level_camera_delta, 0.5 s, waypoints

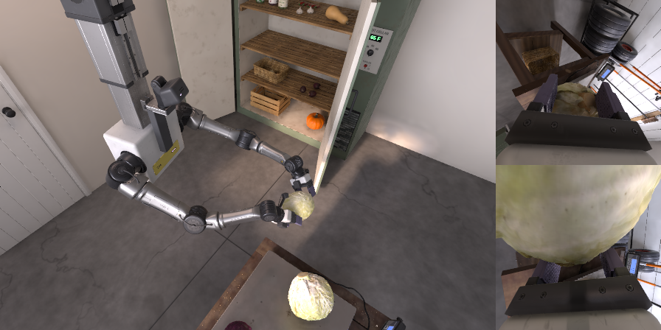R 223 1122 657, 73 67 8, 66 -68 -30, 66. L 309 1114 811, 41 68 -61, 64 -69 -35, 65. Base. Camera 1295, 0 74 67, 100 -1 0

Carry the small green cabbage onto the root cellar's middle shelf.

R509490512504502496498 L493495486497503501499 B505520532
